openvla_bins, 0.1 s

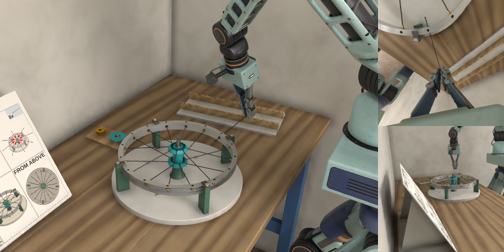R 173 -45 1276, 26 70 67, -60 -43 68, 5. Base. Camera 752, 3 -86 -51

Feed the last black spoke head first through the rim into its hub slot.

117 134 122 134 133 120 0 128 128 128
